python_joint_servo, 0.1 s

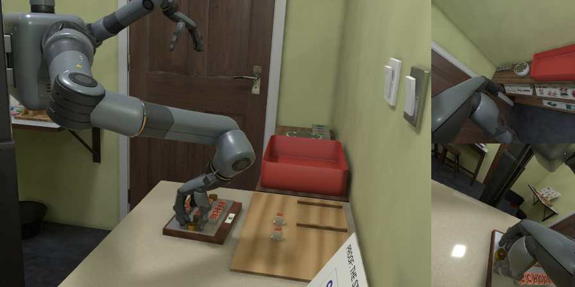R joints -33 70 15 107 105 -90 -112, 265 -475 40, 1 -1 -100, -33 94 -1, 33, tips 17 23 123, 26 72 125, 6 73 124, -13 40 65. L joints 67 60 -37 116 62 -98 60, 588 148 414, 0 0 -100, -100 0 0, 96, tips 17 13 122, 29 -106 123, 6 -107 125, -18 -107 121. Torso joints 669. Camera -251 -1318 506, 54 80 -26, 83 -55 5
right.servo_j([-0.582, 1.219, 0.253, 1.860, 1.829, -1.571, -1.963])
right.gripper.move(0.033)
right.move_thumb(0.017, 0.023, 0.123)
right.move_index(0.026, 0.072, 0.125)
right.move_middle(0.006, 0.073, 0.124)
right.move_ring(-0.013, 0.040, 0.065)
left.servo_j([1.162, 1.039, -0.642, 2.029, 1.087, -1.709, 1.041])
left.gripper.move(0.096)
left.move_thumb(0.017, 0.013, 0.122)
left.move_index(0.029, -0.106, 0.123)
left.move_middle(0.006, -0.107, 0.125)
left.move_ring(-0.018, -0.107, 0.121)
torso.move(0.669)

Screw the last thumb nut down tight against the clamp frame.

right.servo_j([-0.448, 1.301, 0.083, 1.886, 1.734, -1.710, -2.255])
right.move_thumb(0.016, 0.023, 0.123)
right.move_index(0.026, 0.071, 0.125)
right.move_middle(0.006, 0.071, 0.124)
right.move_ring(-0.013, 0.040, 0.066)
left.servo_j([1.160, 1.041, -0.639, 2.030, 1.089, -1.710, 1.041])
